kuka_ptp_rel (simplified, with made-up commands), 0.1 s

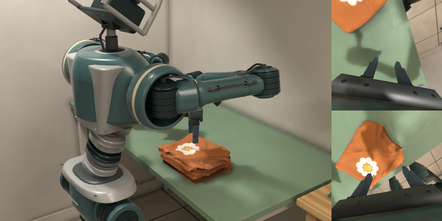R joints 94 22 -103 118 -92 78 128, 332 -36 964, -1 0 -100, -53 -85 1, 84. L joints 86 61 -93 120 82 -89 104, 389 260 970, 1 9 -100, -70 71 6, 46. Torso joints 445. Base. Camera -560 -1031 1579, 57 74 -36, 79 -61 -1

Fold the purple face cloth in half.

R: PTP_REL {A1 0.49, A2 -0.40, A3 -0.11, A4 -0.44, A5 0.29, A6 -0.62, A7 -1.87}
L: PTP_REL {A1 0.20, A2 0.07, A3 0.06, A4 -0.43, A5 0.06, A6 -0.26, A7 -0.02}
SET_torso({t1 -1.9})
